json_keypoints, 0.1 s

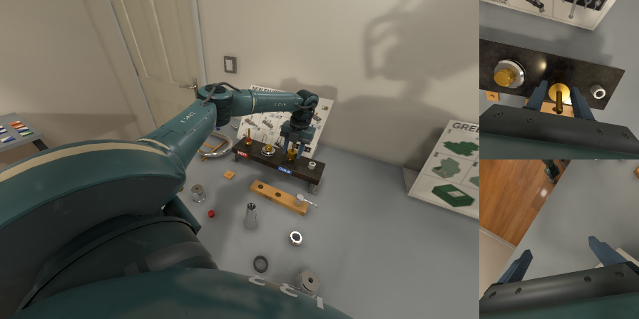R 418 -308 394, 0 1 -100, 42 91 1, 110. L 597 304 127, 1 0 -100, 24 -97 0, 45. Base. Head 47 40. Camera 87 62 533, 52 56 -64, 73 -68 0
{"right": {"points": [417.6, -308.9, 514.3, 390.5, -367.0, 393.9, 445.0, -249.0, 394.8]}, "left": {"points": [596.4, 303.4, 247.3, 604.8, 271.9, 127.3, 589.4, 335.4, 127.4]}, "base": [0.0, 0.0, 0.000], "head": [0.823, 0.700]}

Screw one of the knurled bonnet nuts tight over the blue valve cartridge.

{"right": {"points": [417.5, -308.9, 513.7, 390.4, -367.1, 393.3, 444.8, -249.1, 394.2]}, "left": {"points": [596.5, 303.0, 247.2, 618.4, 278.8, 127.2, 575.6, 328.2, 127.2]}, "base": [-0.2, 0.1, 0.000], "head": [0.821, 0.699]}
